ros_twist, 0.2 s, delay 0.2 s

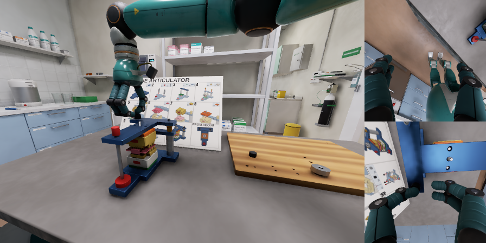R 569 -49 135, 0 0 -100, -77 64 0, 22, tips 0 -20 129, 12 19 130, -12 19 130. L 398 228 232, 0 0 -100, 0 -100 0, 126, tips 0 75 145, 12 -74 147, -12 -74 147. Base. Head -24 14. Camera 193 -38 208, 88 -39 -25, -41 -91 0

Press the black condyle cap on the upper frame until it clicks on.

right_twist: {linear: {x: 0.002, y: 0.004, z: -0.016}, angular: {x: 0.00, y: -0.02, z: -0.01}}
right_gripper: {position: 0.023}
right_thumb: {thumb_x: 0.000, thumb_y: -0.005, thumb_z: 0.003}
right_index: {index_x: 0.000, index_y: 0.000, index_z: 0.000}
right_middle: {middle_x: 0.000, middle_y: 0.000, middle_z: 0.000}
left_twist: {linear: {x: 0.000, y: 0.000, z: 0.000}, angular: {x: 0.00, y: 0.00, z: 0.00}}
left_gripper: {position: 0.126}
left_thumb: {thumb_x: 0.000, thumb_y: 0.000, thumb_z: 0.000}
left_index: {index_x: 0.000, index_y: 0.000, index_z: 0.000}
left_middle: {middle_x: 0.000, middle_y: 0.000, middle_z: 0.000}
cmd_vel: {linear: {x: 0.000, y: 0.000}, angular: {z: 0.00}}
head: {pan: 0.00, tilt: 0.00}
